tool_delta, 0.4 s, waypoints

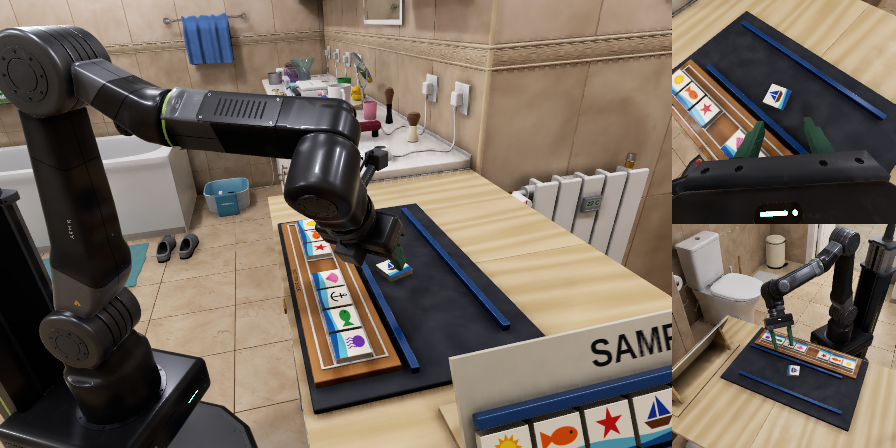R 48 339 546, 33 79 52, 85 0 -53, 56. Base. Camera 430, -3 45 89, 100 6 0

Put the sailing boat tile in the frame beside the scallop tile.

R557486557463510543500 B500500500
